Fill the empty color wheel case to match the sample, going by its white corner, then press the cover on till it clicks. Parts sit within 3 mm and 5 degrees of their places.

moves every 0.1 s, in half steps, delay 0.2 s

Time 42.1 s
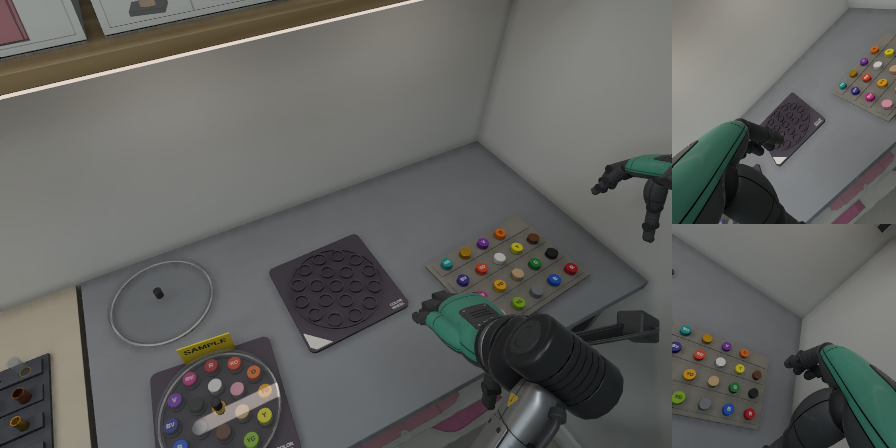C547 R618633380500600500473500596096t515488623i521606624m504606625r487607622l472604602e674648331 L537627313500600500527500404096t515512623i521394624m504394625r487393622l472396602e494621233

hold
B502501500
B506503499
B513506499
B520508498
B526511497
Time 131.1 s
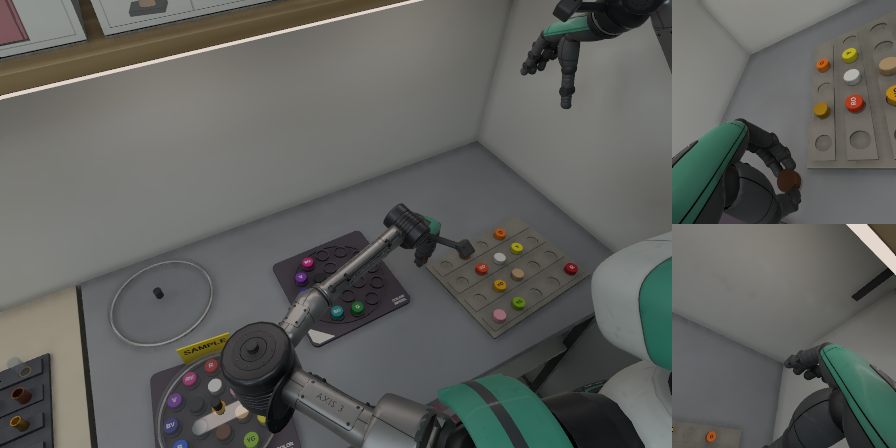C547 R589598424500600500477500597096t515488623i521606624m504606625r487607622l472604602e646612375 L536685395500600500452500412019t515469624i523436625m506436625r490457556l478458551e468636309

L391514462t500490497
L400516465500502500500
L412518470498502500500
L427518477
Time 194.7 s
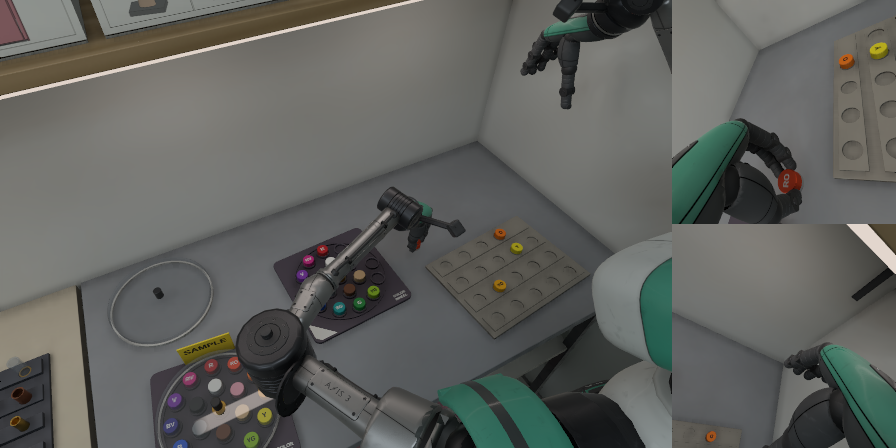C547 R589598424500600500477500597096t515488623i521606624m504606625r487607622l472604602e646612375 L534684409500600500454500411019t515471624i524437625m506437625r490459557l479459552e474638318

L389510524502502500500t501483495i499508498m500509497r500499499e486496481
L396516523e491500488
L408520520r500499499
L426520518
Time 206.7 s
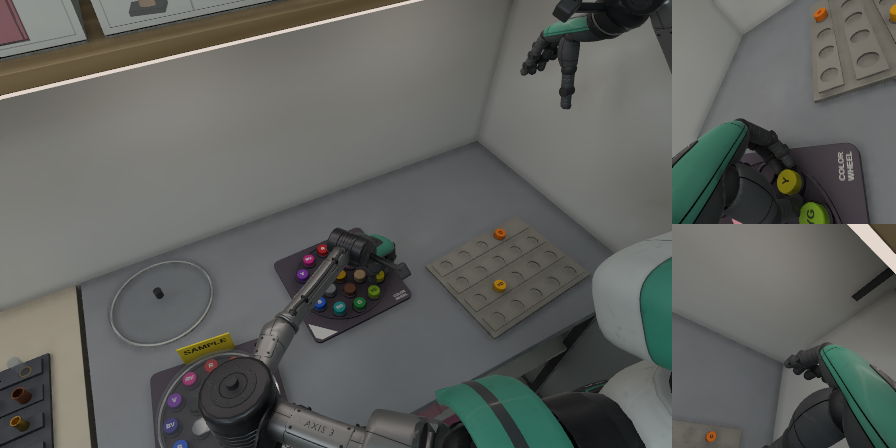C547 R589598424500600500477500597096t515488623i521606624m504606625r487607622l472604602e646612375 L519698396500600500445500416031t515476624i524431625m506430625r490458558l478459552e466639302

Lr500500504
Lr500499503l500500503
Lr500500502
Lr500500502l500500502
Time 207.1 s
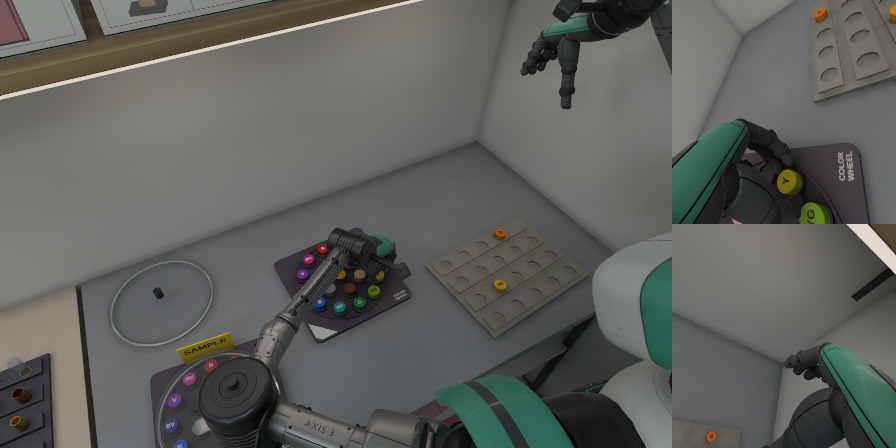C547 R589598424500600500477500597096t515488623i521606624m504606625r487607622l472604602e646612375 L519698396500600500445500416031t515476624i524430625m506430625r490459563l479461557e466639302

L500496500r500500502
L500490500
L500478498
L496466501
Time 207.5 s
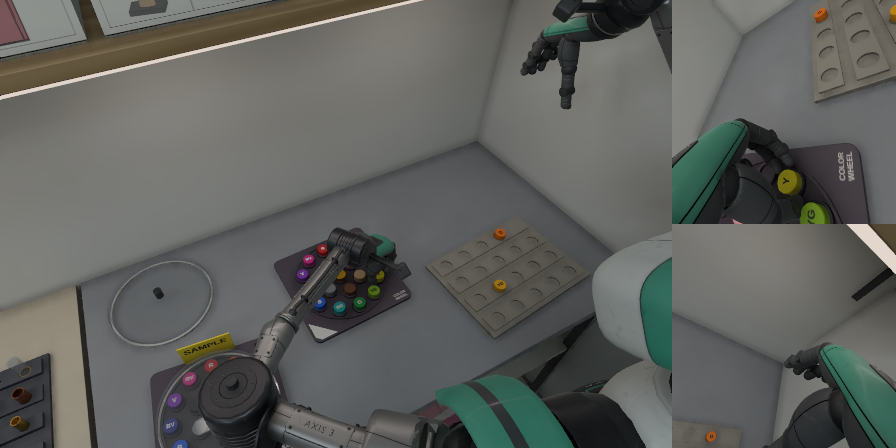C547 R589598424500600500477500597096t515488623i521606624m504606625r487607622l472604602e646612375 L519697396500600500445500416031t515476624i524430625m506430625r490459566l478461559e466639302

L482460510500498500500
L464460520
L442470533500496500500
L425480543500496500500
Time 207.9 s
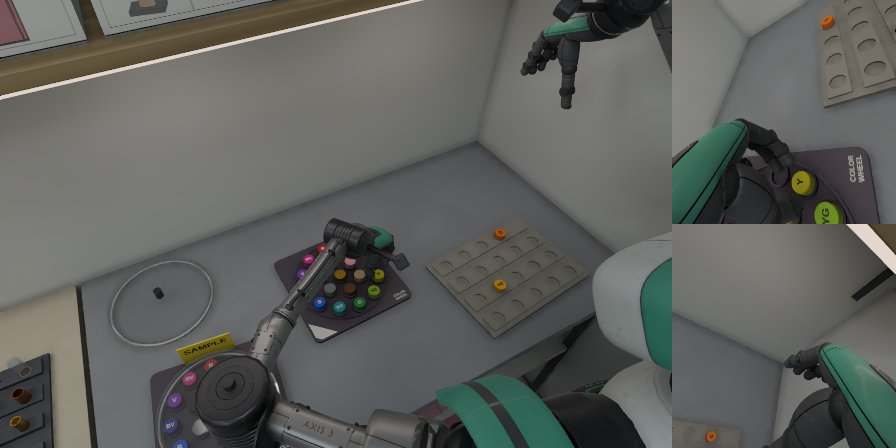C547 R589598424500600500477500597096t515488623i521606624m504606625r487607622l472604602e646612375 L515690398500600500446500416031t515476624i524430625m506430625r490459566l479461559e465637302

L417490549500496500500
L417496549500496500500e509496523
L425504543500494500500
L434508537
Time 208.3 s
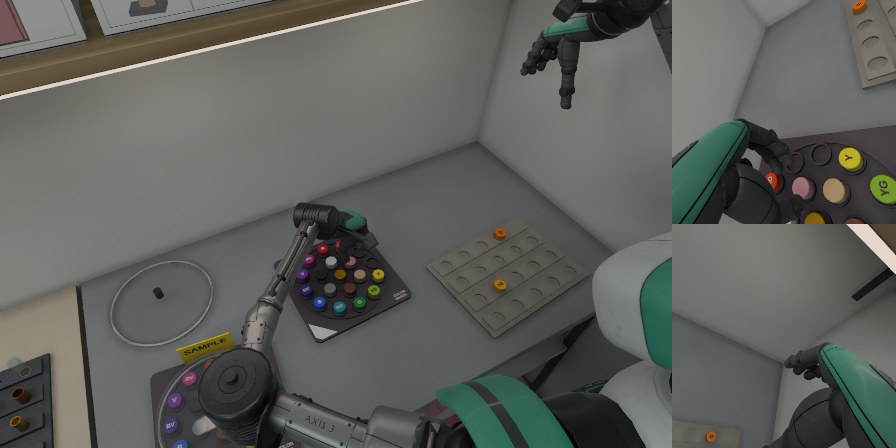C547 R589598424500600500477500597096t515488623i521606624m504606625r487607622l472604602e646612375 L500687407500600499448500414031t515476624i524430625m506430625r490459566l479461559e467636306

L449516528502496502500
L462518521502496502500
L476516513
L486510509500498500500
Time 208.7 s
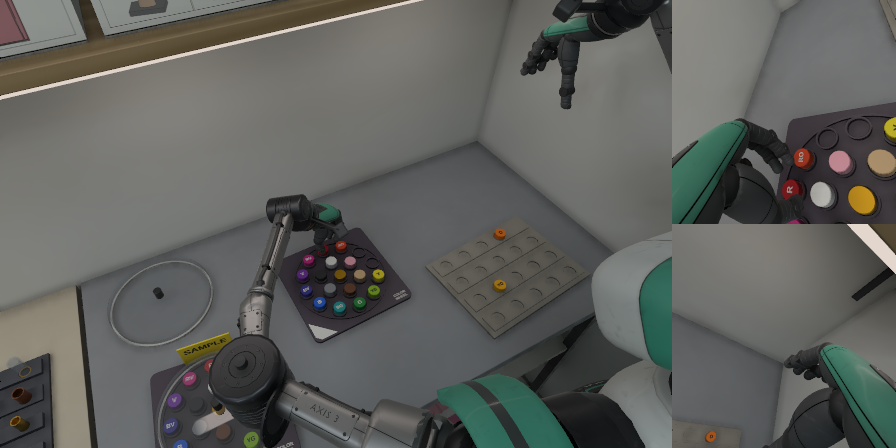C547 R589598424500600500477500597096t515488623i521606624m504606625r487607622l472604602e646612375 L489690414500600500451500413031t515476624i524430625m506430625r490459566l479461559e469637310

L495506503
hold
hold
hold
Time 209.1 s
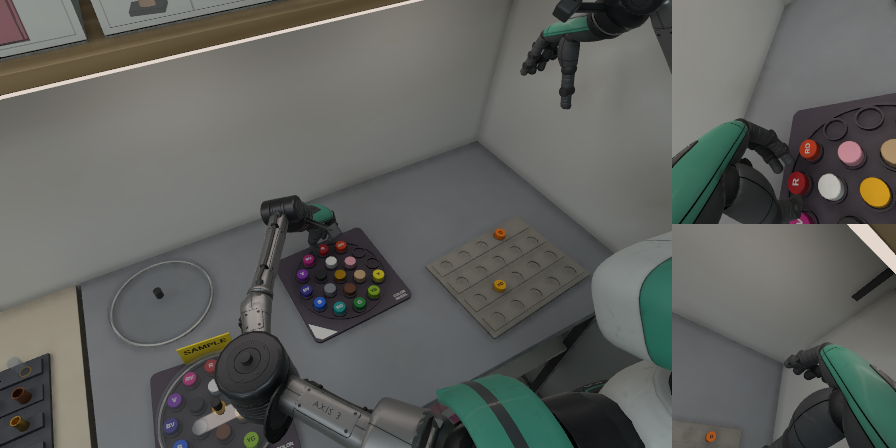C547 R589598424500600500477500597096t515488623i521606624m504606625r487607622l472604602e646612375 L487692415500600500452500412031t515476624i524430625m506430625r490459566l479461559e470638311

L516490500500498500500t500502500i500499500m500499500
L533482503500496500500
L559480506500496500500
L575482508500494500500
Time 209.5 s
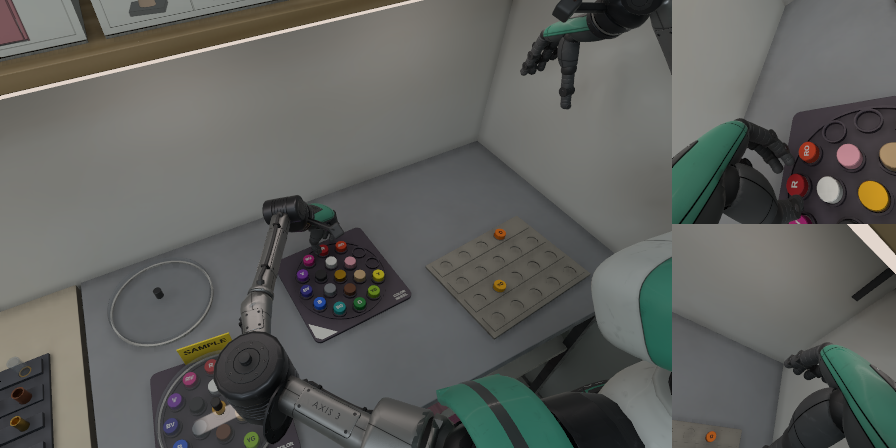C547 R589598424500600500477500597096t515488623i521606624m504606625r487607622l472604602e646612375 L490690415500600500453500412033t515477624i524429625m506429625r490459566l479461559e469638311

L594486508500494500500e508490519
L605488510500492500500e512488526
L613490510500492500500
L615492512500492500500
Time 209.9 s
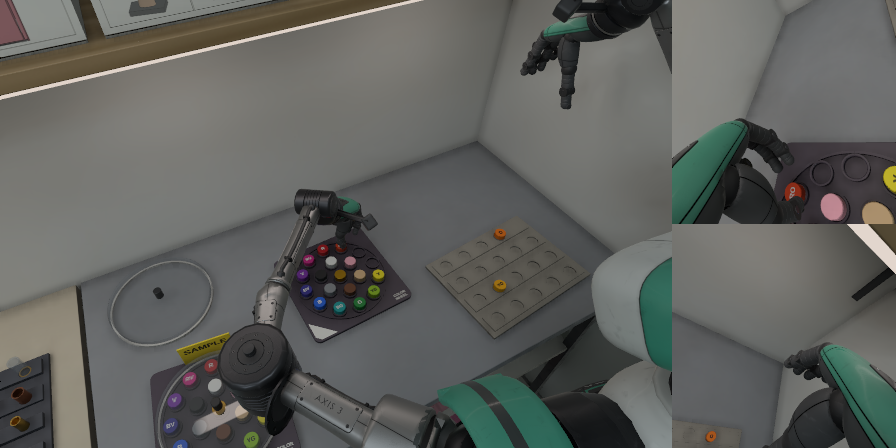C547 R589598424500600500477500597096t515488623i521606624m504606625r487607622l472604602e645612376 L507687417500600500457500410034t515478624i524429625m506429625r490459566l479461559e471636315

L615492510500492500500
L615494510500490500500
L613496510502490500500e541498548
L613498510502490500500e548498551
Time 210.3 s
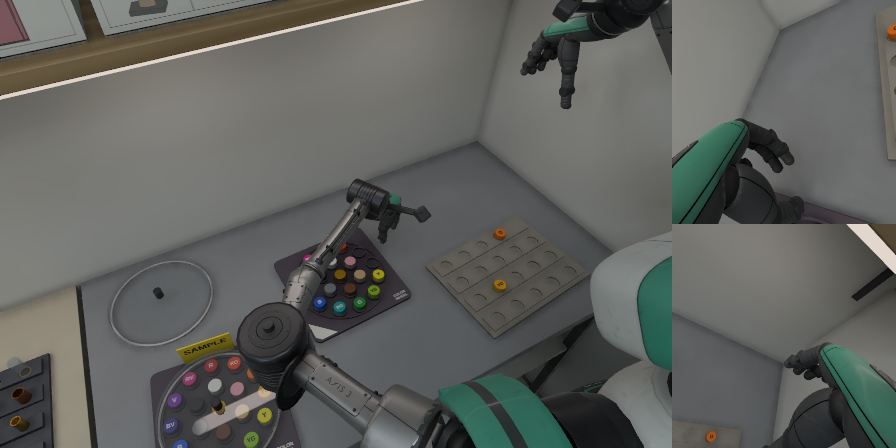C547 R589598424500600500477500597096t515488623i521606624m504606625r487607622l472604602e645612376 L530686418500600500463500407034t515478624i524429625m506429625r490459566l479461559e477636323

L613500510500490500500e554498552
L615502510500490500500
L613502512500490500500
L613504510500492500500
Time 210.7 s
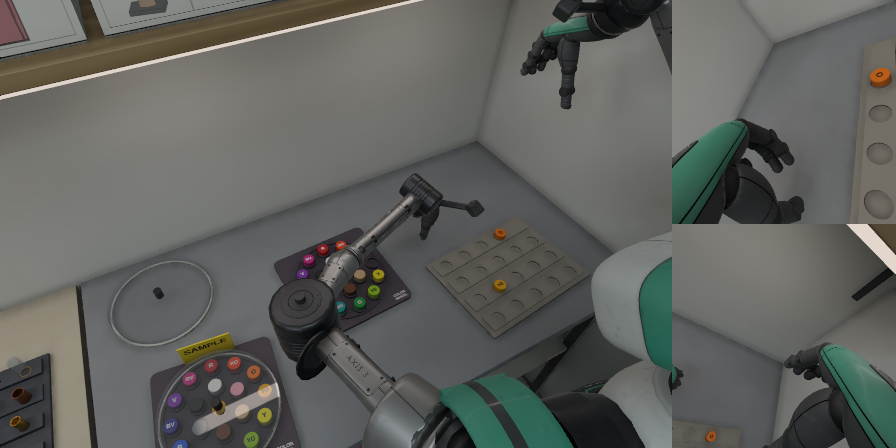C547 R589598424500600500477500597096t515488623i521606624m504606625r487607622l472604602e646612375 L553686420500600500469500405034t515478624i524429625m506429625r490459566l479461559e488636334

L613508510500492500500
L610510508502492500500e583502541
L602512508502492500500e579500534
L588514507502492500500e575502526
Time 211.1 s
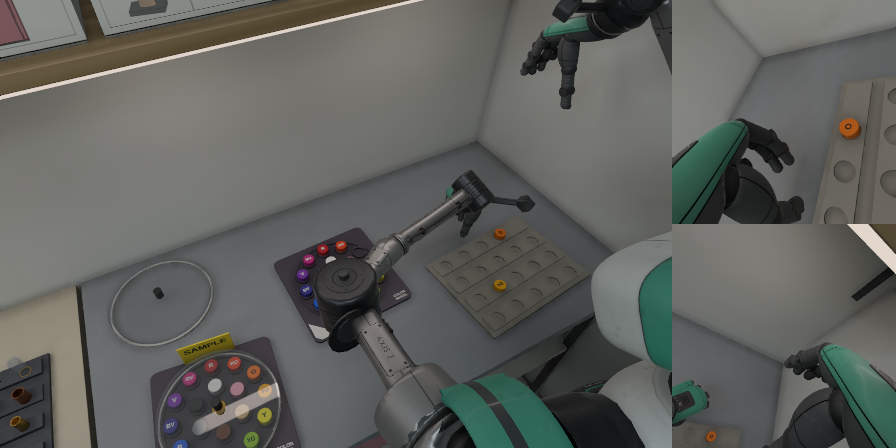C547 R589598424500600500477500597096t515488623i521606624m504606625r487607622l472604602e646612375 L576688422500600499475499403034t515478624i524429625m506429625r490459566l479461559e504637343

L571516505500494500500
L556516504500494500500
L538514504
L523510501
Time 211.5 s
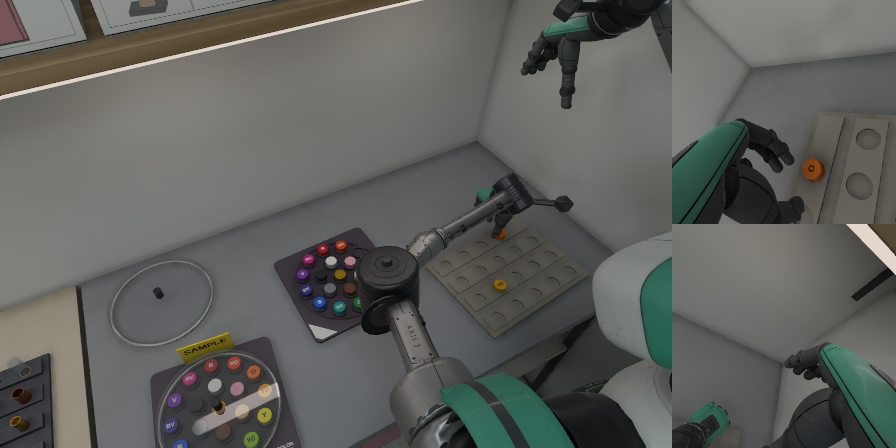C547 R589598424500600500477500597096t515488623i521606624m504606625r487607622l472604602e646612375 L591691424500600500479499402034t515478624i524429625m506429625r490459566l479461559e518638347

L510506500
L504502499
hold
hold
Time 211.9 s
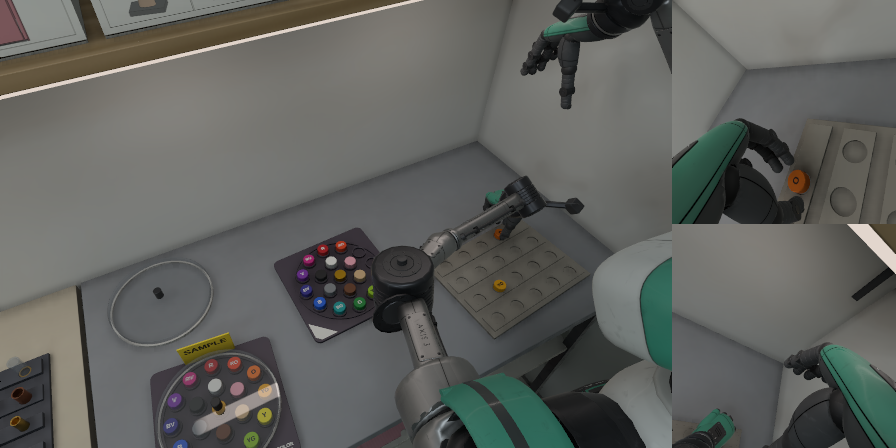C547 R589598424500600500477500597096t515488623i521606624m504606625r487607622l472604602e646612375 L594692424500600500480500402034t515478624i524429625m506429625r490459566l479461559e521639348

L500512502
L503526503
L503528503
L500518502t500497500i500503500m500502500
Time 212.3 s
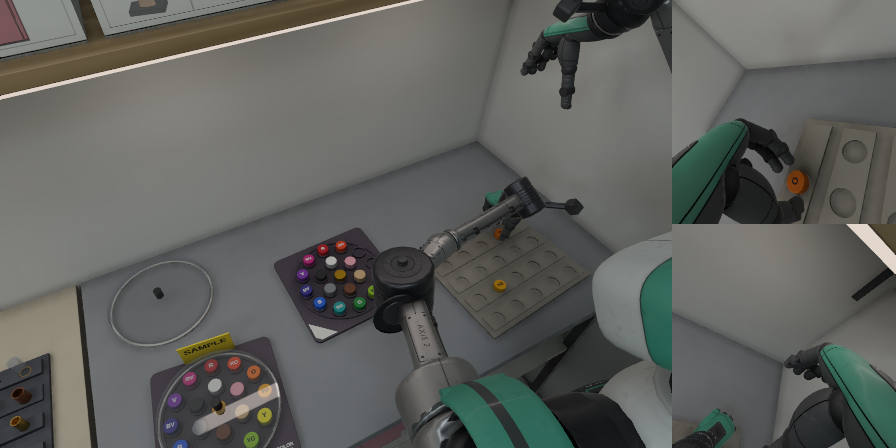C547 R589598424500600500477500597096t515488623i521606624m504606625r487607622l472604602e646612375 L595695424500600500480500402034t515478624i524429625m506429625r490459566l479461559e522640347

L500510500t500495500i500505500m500507500
Li500505500m500504500
Lt500496500i500505500m500504500
Lt500496500i500505500m500504500
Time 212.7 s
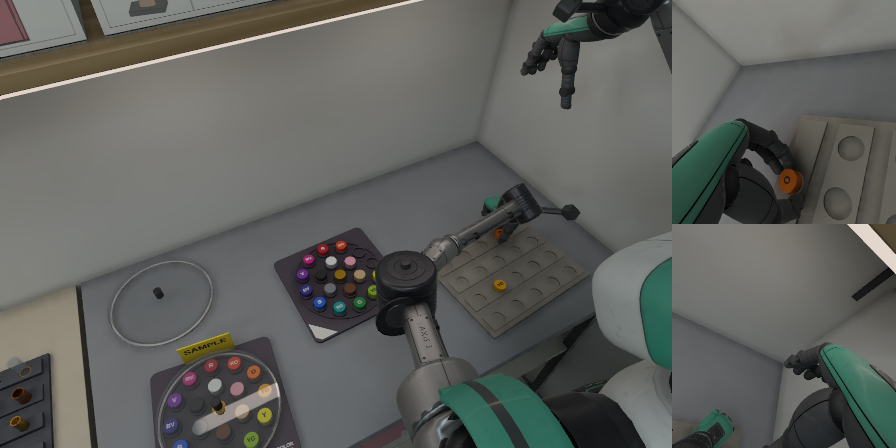C547 R589598424500600500477500597096t515488623i521606624m504606625r487607622l472604602e646612375 L595697425500600500480500402026t515474624i524433625m506434625r490459566l479461559e522641347

hold
L500500498t500501500i500501500m500499500
Lt500494499i499503499m500501499r500500499l500500499
L500498498t501487497i499506498m500505498r500500497l500500497
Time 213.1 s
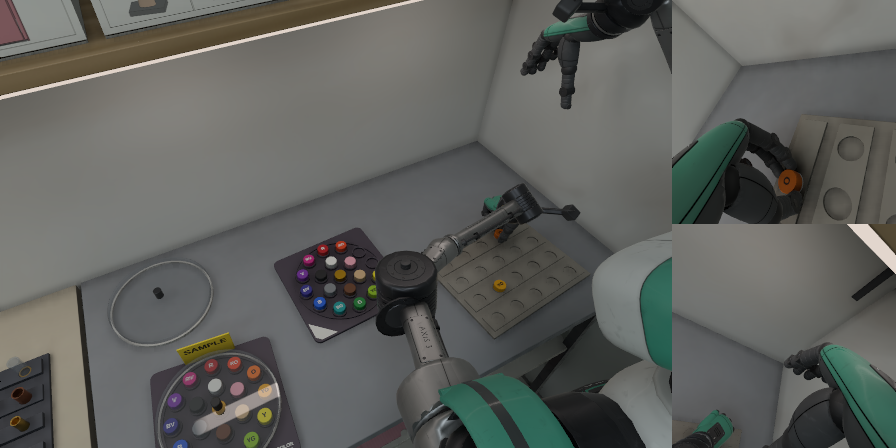C547 R589598424500600500477500597096t515488623i521606624m504606625r487607622l472604602e646612375 L595697425500600500480500402022t515472624i524436626m506436625r490459566l479461559e522641347

L500482500t501486496i499508498m500506498l501500497
L496464499t501490497i499506498m500505498r500500497
L475452497t501489497i499508498m500506498r500500497l501499498
L450452495l501500498e448474495
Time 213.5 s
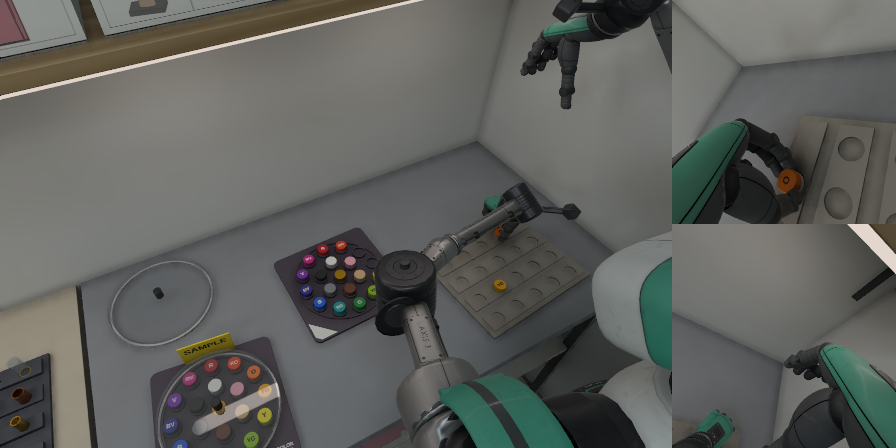C547 R589598424500600500477500597096t515488623i521606624m504606625r487607622l472604602e646612375 L595694424500600500480500402019t515470624i524437626m506436625r490460563l479461557e522640347

L423458492m500506498r500500497l500500498e428476487
L403470489t501488497r500500497l500500498e415484476
L393478487t502486496m500507498l500500498e411492466
L391484487t502484495i498508497r500499497l500499498e414494462
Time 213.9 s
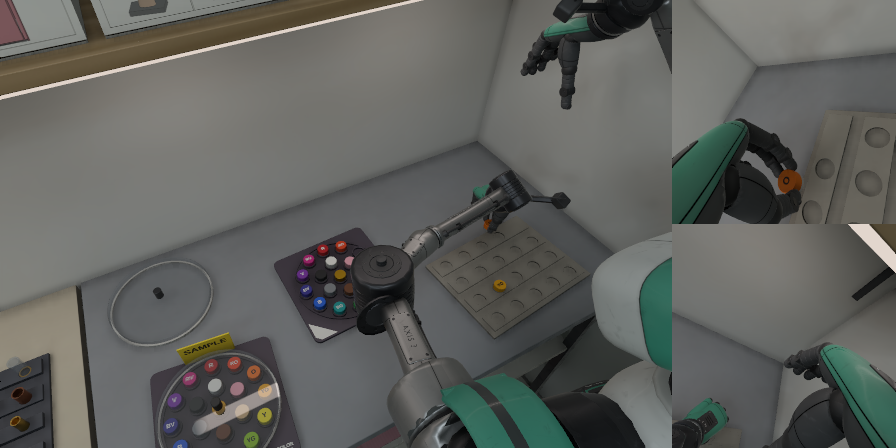C547 R589598424500600500477500597096t515488623i521606624m504606625r487607622l472604602e646612375 L581686423500600500480500402019t515471624i525438625m506436625r490460559l479460554e508636345

L391490487500502500500i498509497m500508497l500499498e419496458
L391494487e424496453
L391498487t501489497i499506498m500505498r499499499l500499499e430498450
L390500485e435498449
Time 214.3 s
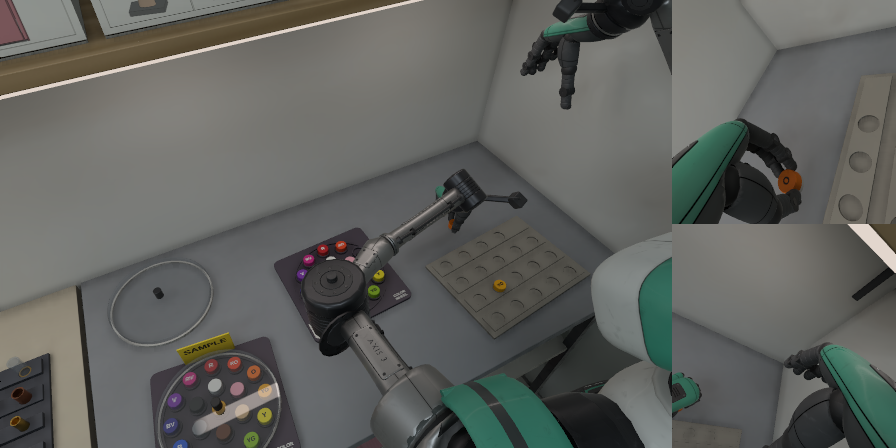C547 R589598424500600500477500597096t515488623i521606624m504606625r487607622l472604602e646612375 L559684421500600501479501402018t515470624i524438625m506437625r491459557l479459551e491635336

L390504485r499499499e441500447
L391506487498502500500r500499499e448498448
L393510489e454500449
L395512488e461502451
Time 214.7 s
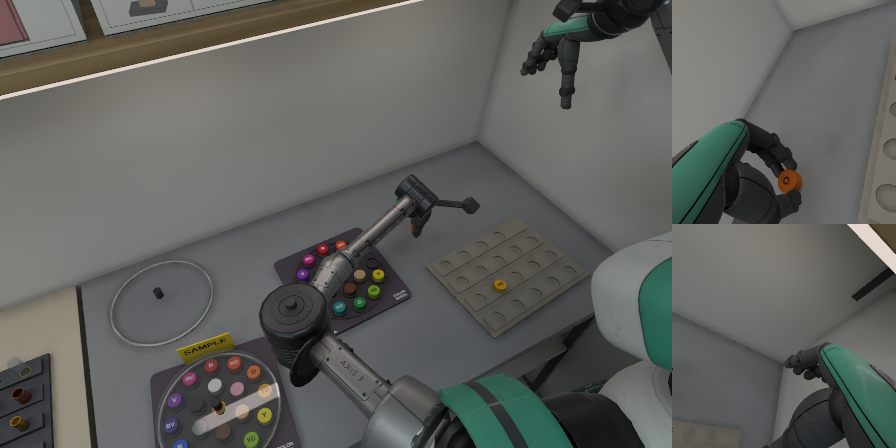C547 R589598424500600500477500597096t515488623i521606624m504606625r487607622l472604602e646612375 L537685418500600500479500402019t515471624i525438625m506436625r490458556l478458551e479635326

L403516489e467502454
L416518490e473500459
L433520492
L447520493500502500500
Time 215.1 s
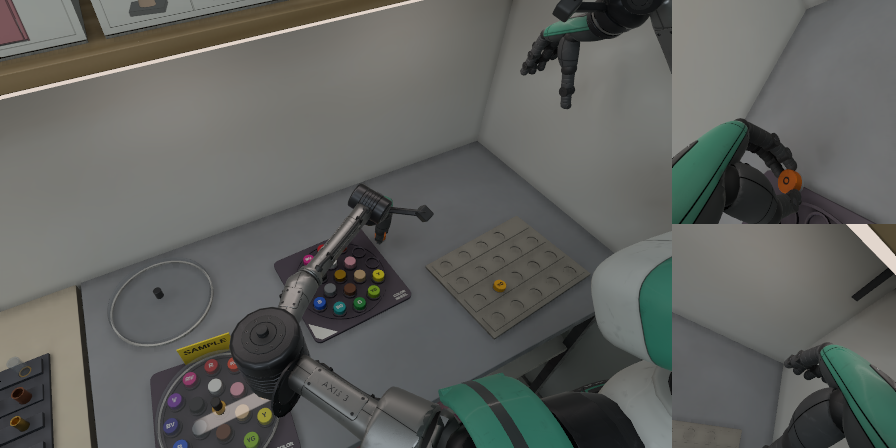C547 R589598424500600500477500597096t515488623i521606624m504606625r487607622l472604602e646612375 L517688416500600500478500402019t515471624i525438625m506436625r490457556l478458551e472635317

L466516495
L479512496
hold
hold
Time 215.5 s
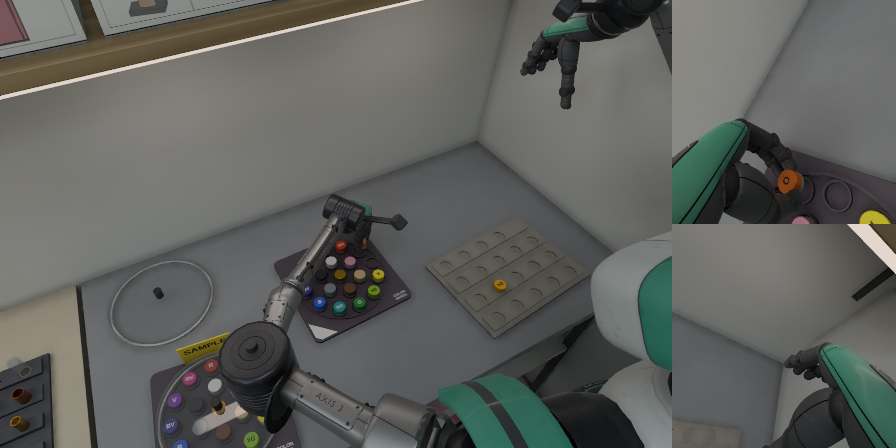C547 R589598424500600500477500597096t515488623i521606624m504606625r487607622l472604602e646612375 L509691415500600500477500403019t515471624i525438625m506436625r490457556l478458551e470636313

hold
hold
L500512500
L502526500
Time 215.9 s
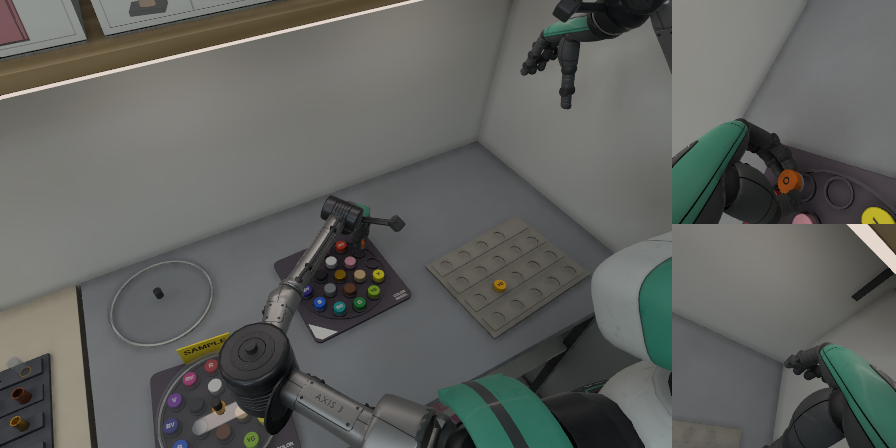C547 R589598424500600500477500597096t515488623i521606624m504606625r487607622l472604602e645612376 L509692415500600500477500403019t515471624i525438625m506436625r490457556l478458551e470636313

L502530500
L502522500t502489497
L500514500
L500510500
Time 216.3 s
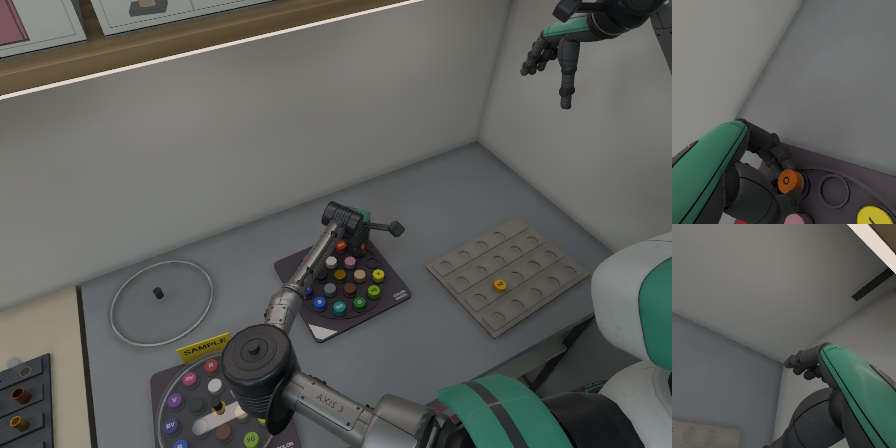C547 R589598424500600500477500597096t515488623i521606624m504606625r487607622l472604602e645612376 L509696415500600500477500403019t515471624i525438625m506436625r490457556l478458551e471638313

Lt502486496m500506498
L500508500t502489497i499505499m500504498
L500502500t501496499i500502499m500502499
Lt500501500i500499500m500499500
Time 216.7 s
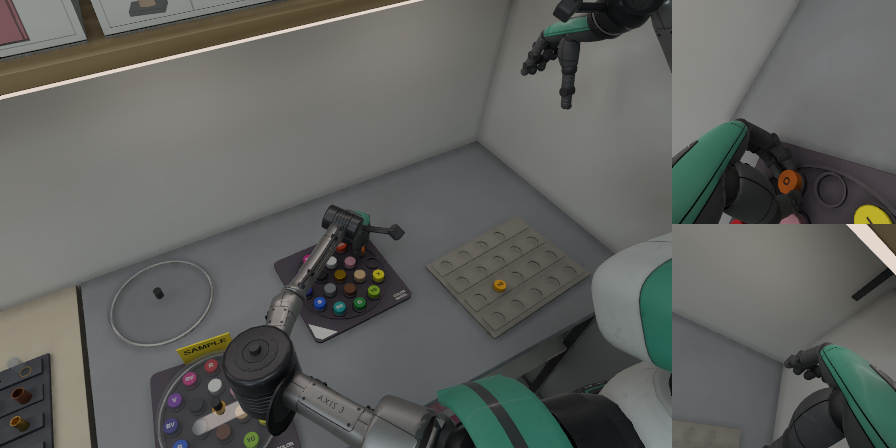C547 R589598424500600500477500597096t515488623i521606624m504606625r487607622l472604602e645612375 L509698415500600500477500403019t516471624i524438625m506437624r490457556l478458551e471639313

Lt500501500i500499500m500498500
Lt500502500i500498500m500498500
Lt500502500i500497500m500497500
Lt500504500i500496500m500496500
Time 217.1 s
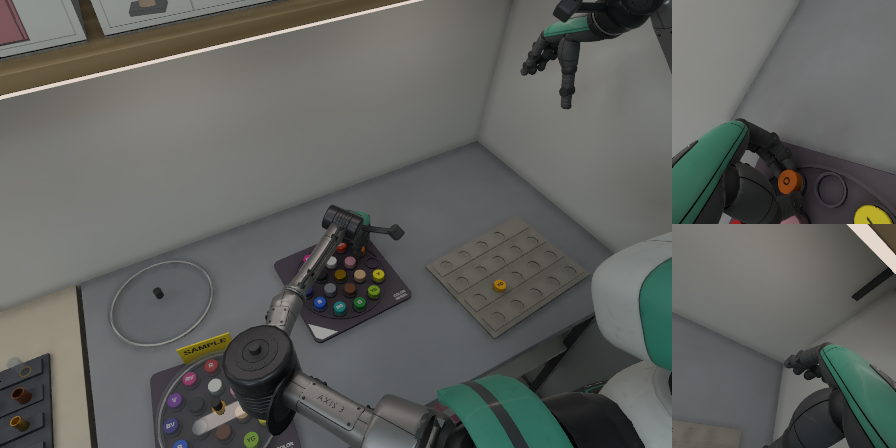C547 R589598424500600500477500597096t515488623i521606624m504606625r487607622l472604602e646612375 L509698415500600500477500403023t516473624i525437625m506435624r490457556l478458551e471639313

Lt500503500i500495500
Lt500501500
Li499497500m500499501r500500503l500502504
Lm500499501r500501503l500501503
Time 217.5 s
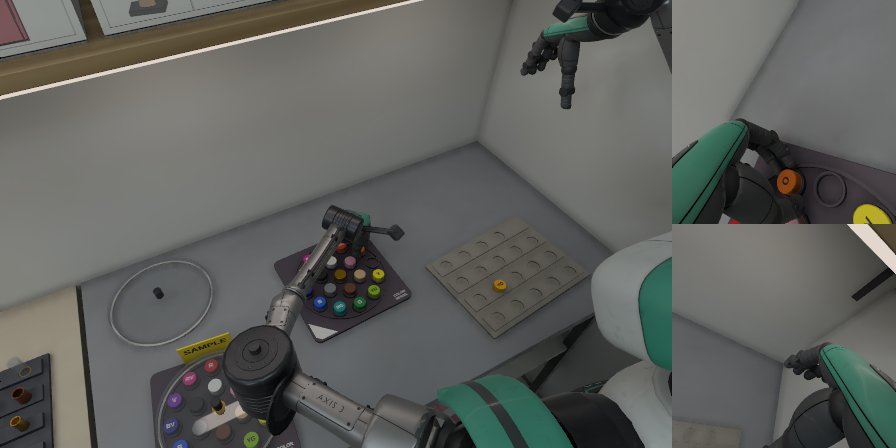C547 R589598424500600500477500597096t515488623i521606624m504606625r487607622l472604602e645612376 L509698415500600500477500403030t515476624i525432625m506432624r490457556l478458551e471639313

Lr500502507l501502504
Ll501501504
Lm500499500r500501505l501501504
Lr500500502l500500502
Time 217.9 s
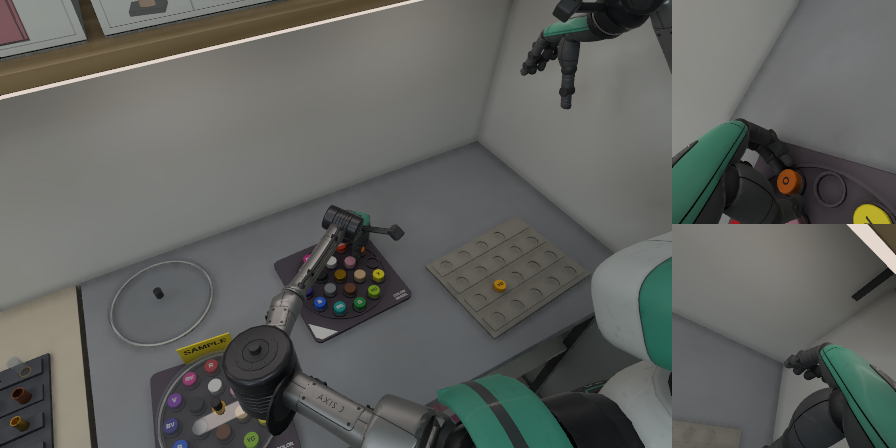C547 R589598424500600500477500597096t515488623i521606624m504606625r487607622l472604602e645612376 L509698415500600500477500403031t515476624i524430625m506431625r490459562l479461556e471639313

L500496500r500500501l500500501
L500490498
L502474498r500500501
L505460497l500500501
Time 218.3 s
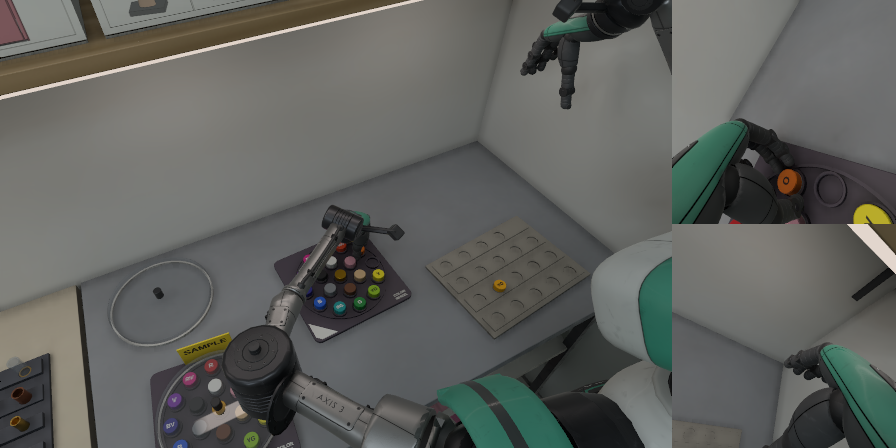C547 R589598424500600500477500597096t515488623i521606624m504606625r487607622l472604602e645612376 L509697415500600500477500403031t515476624i524430625m506430625r490460564l478461558e471639313

L529450492500502500500r500500501
L553450482500504500500t500502500i500499500m500498500r500500501
L581458470500506500500l501500501e502484508
L597470464500506500500i500499500m500499500e505486511
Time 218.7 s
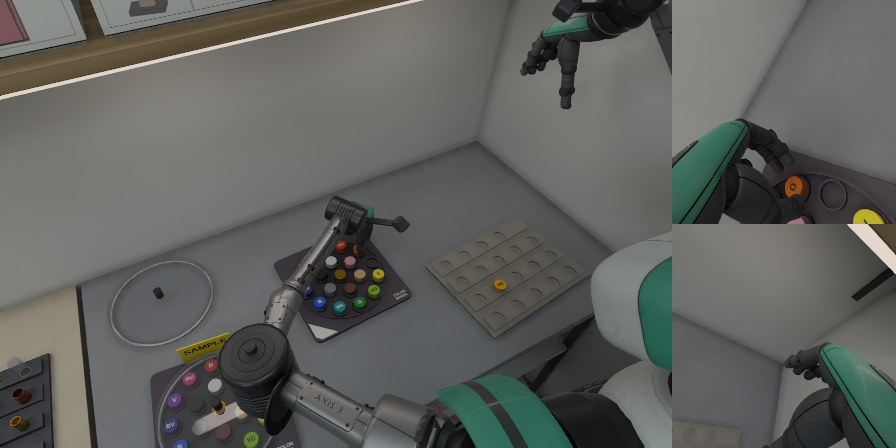C547 R589598424500600500477500597096t515488623i521606624m504606625r487607622l472604602e646612375 L514689413500600500476500403032t515476624i524430625m506430625r490460565l478461559e470636313

L608482460500508500500
L610488459500508500500
L610496459500510500500
L610500459500510500500
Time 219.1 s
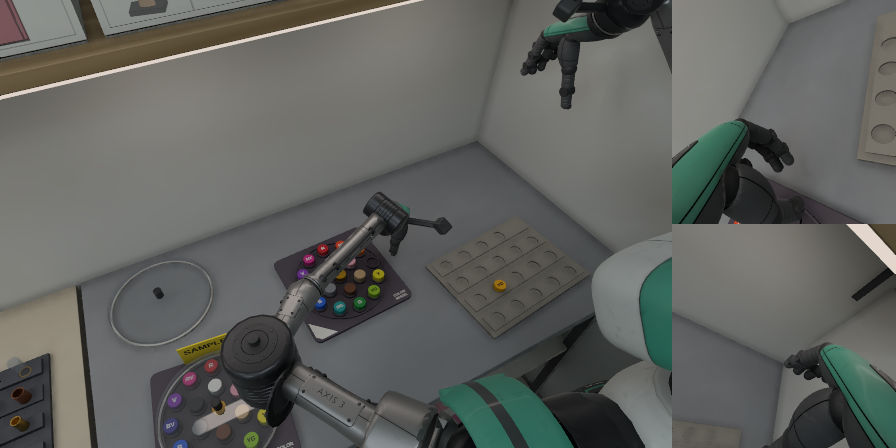C547 R589598424500600500477500597096t515488623i521606624m504606625r487607622l472604602e646612375 L534684406500600500472500404034t515478624i524429625m506429625r490460566l479461560e472635316

L610504459498510500500e529504539
L608504460500510500500
L608508462500510500500
L606516460500510498500
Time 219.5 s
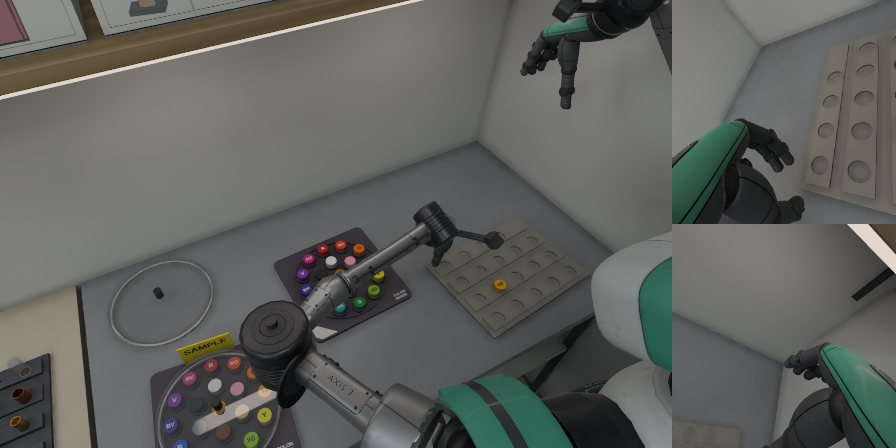C547 R589598424500600500477500597096t515488623i521606624m504606625r487607622l472604602e646612375 L556684397500600500465500406034t515478624i524429625m506429625r490460566l479461560e478636324

L599518464500510498500
L587520467500508500500e545512537
L570520472500508500500
L553520480500506500500
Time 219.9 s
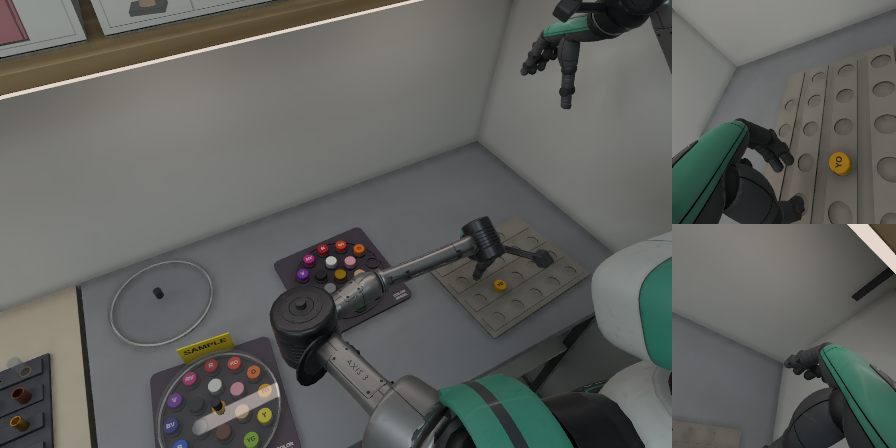C547 R589598424500600500477500597096t515488623i521606624m504606625r487607622l472604602e645612376 L576688390500600500459500409034t515478624i524429625m506429625r490460566l479461560e487640332

L536518486500504500500
L521514491500502500500
L509508496
hold
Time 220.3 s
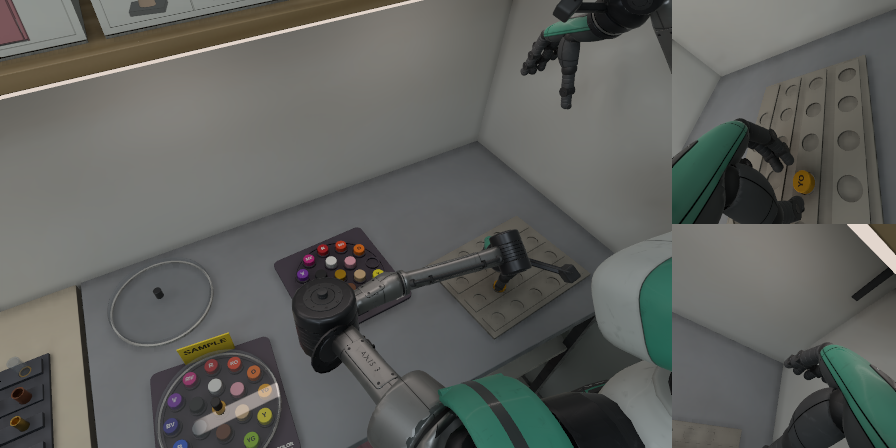C547 R589598424500600500477500597096t515488623i521606624m504606625r487607622l472604602e645612376 L584692387500600500456500410034t515478624i524429625m506429625r490460566l479461560e492642335

hold
hold
L500512500
L502526500
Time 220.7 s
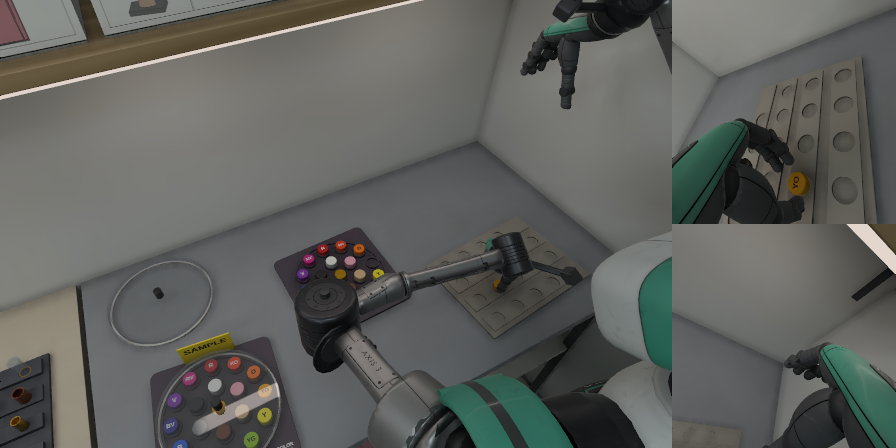C547 R589598424500600500477500597096t515488623i521606624m504606625r487607622l472604602e646612375 L584692387500600500456500410034t515478624i524429625m506429625r490460566l479461560e492642335

L502528500
L500518500t500498500i500502500m500502500
L498510500t500495500i500507500m500505500
Li500504500
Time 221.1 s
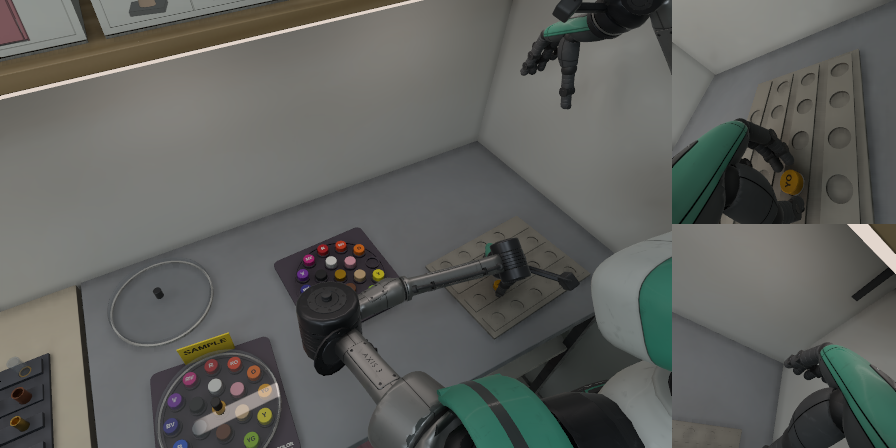C547 R589598424500600500477500597096t515488623i521606624m504606625r487607622l472604602e646612375 L585697387500600500456500410034t515478624i524429625m506429625r490460566l479461560e493644335

L500502500t500496500i500504500m500505500
Lt500497500i500504500m500505500
Lt500497500
Lt499496500m500499500
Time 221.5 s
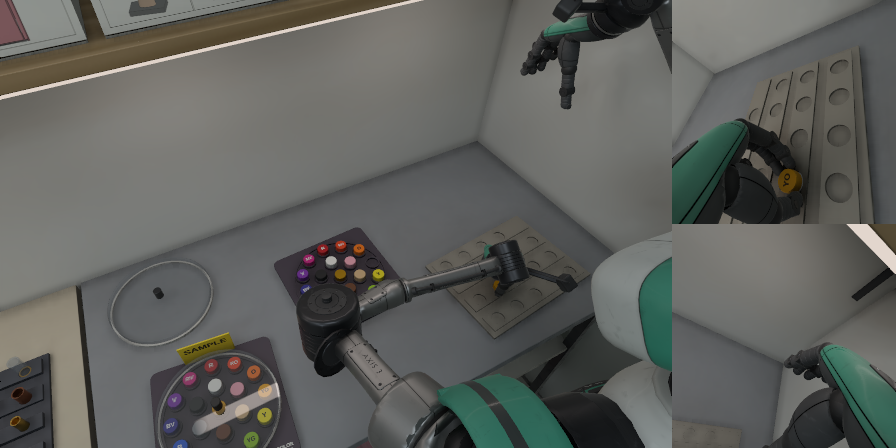C547 R589598424500600500477500597096t515488623i521606624m504606625r487607622l472604602e646612375 L585698387500600500456500410023t516472624i524435625m506435625r490460566l479461560e493645335

Lt500497499i499501499m500502499
L500496498t501490498i499504499m500505498r500500498l500500498
L500480498t501486496i499506498m499508497r500500497
L494462501t501490497i499505499m499506498l501500497
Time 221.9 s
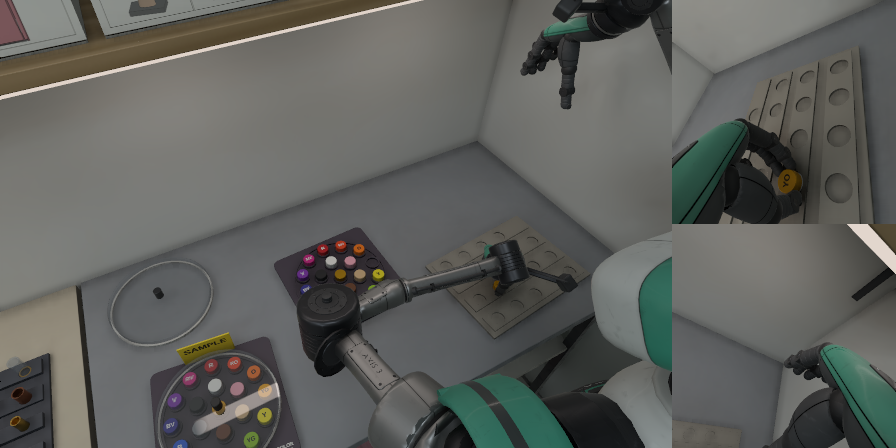C547 R589598424500600500477500597096t515488623i521606624m504606625r487607622l472604602e645612376 L585697387500600500456500410021t515471624i524436625m507435625r490460565l479461559e493645335

L471450508500502500500t501489497i499507498m500507498r500500497
L444448516m500507498r500500497l501499497e459464480
L417456524t501488497e445464465
L398466529r500500497l500500498
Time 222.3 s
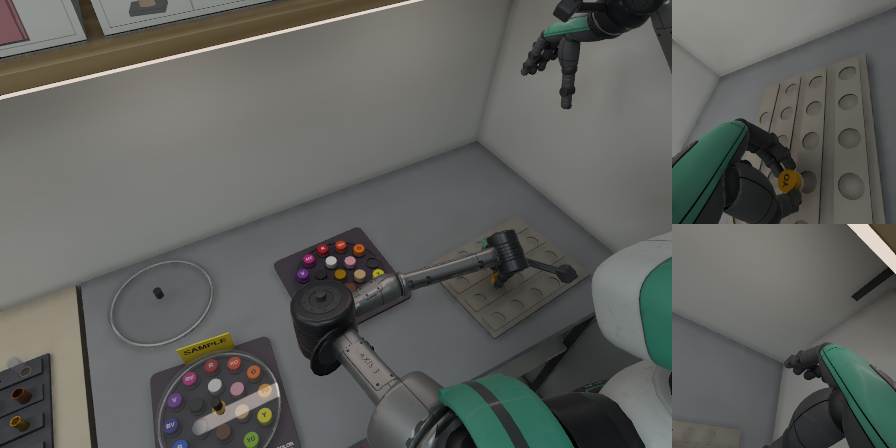C547 R589598424500600500477500597096t515488623i521606624m504606625r487607622l472604602e645612376 L579689388500600500455500411019t515470624i524437625m506436625r490460562l479461556e488640333

L388478533l500500498
L386488531500502500500r500499497l500500498
L386496533
L386502533t501487496i499507498m500507497l500499498
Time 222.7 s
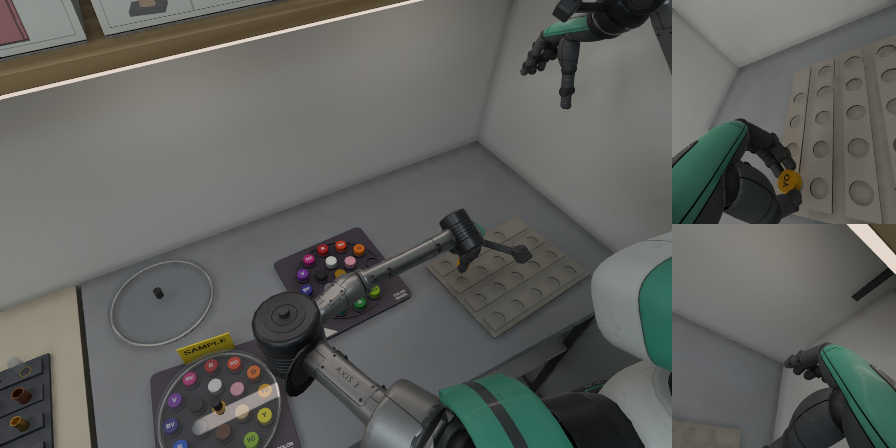C547 R589598424500600500477500597096t515488623i521606624m504606625r487607622l472604602e646612375 L558684395500600500455500411019t515471624i524437625m506437625r490460559l479460553e477636323

L386506533t501485496i499508498m500508497r499499498e468488456
L386510531500502500500t501484495m500509497
L396514529r499499499l500499499
L408520526r500498499
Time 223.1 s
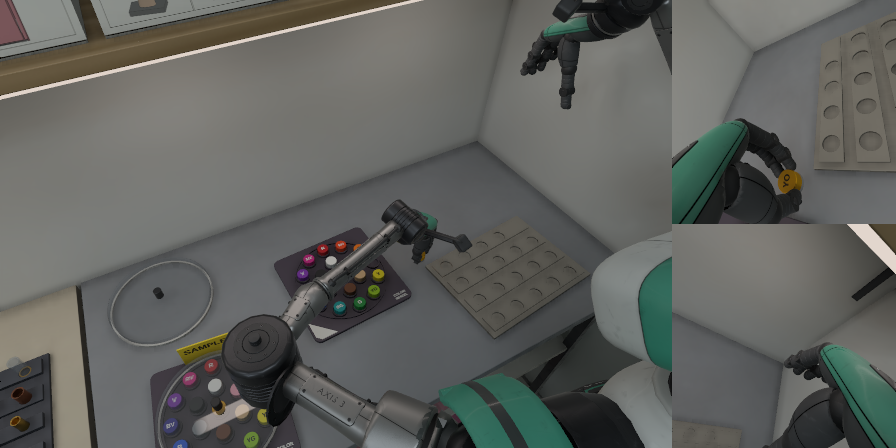C547 R589598424500600500477500597096t515488623i521606624m504606625r487607622l472604602e645613376 L535685401500600500454500411019t515470624i524437625m506437625r490458556l479459551e470634313

L427522520
L442524515
L463520510500502502500
L479514507
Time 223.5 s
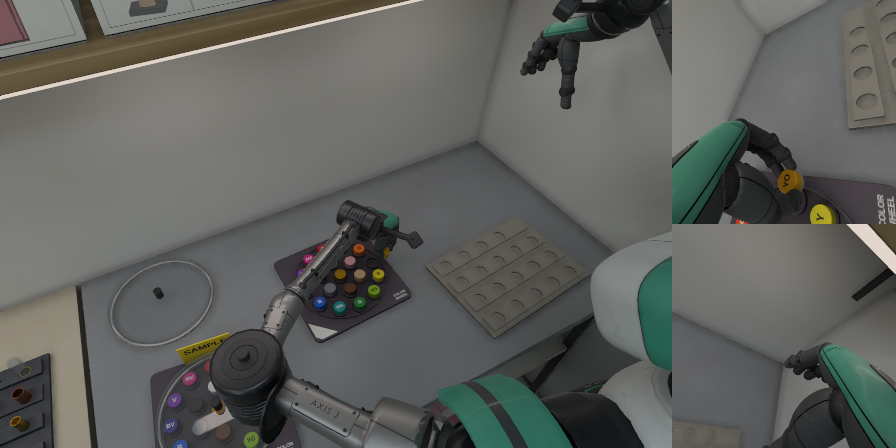C547 R589598424500600500477500597096t515488623i521606624m504606625r487607622l472604602e645612376 L519689406501600500454500411019t515470624i524437625m507437625r490457556l478458551e468636310

L492506502
L498502500
hold
hold
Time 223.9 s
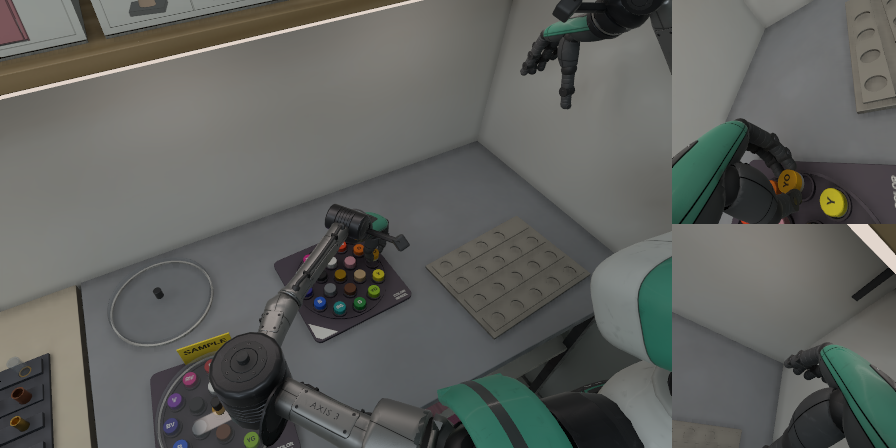C547 R589598424500600500477500597096t515488623i521606624m504606625r487607622l472604602e645612376 L516691407500600500453500412019t515470624i524437625m507437625r490457556l478458551e468636309

hold
hold
hold
hold
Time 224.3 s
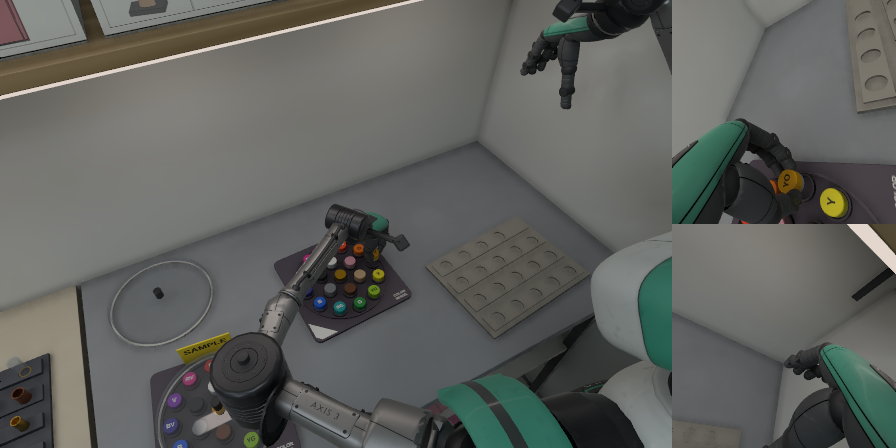C547 R589598424500600500477500597096t515488623i521606624m504606625r487607622l472604602e645612376 L516691407500600500453500412019t515470624i524437625m507437625r490457556l478458551e468636310

L502512500
L500522502
L500526500
L500520500
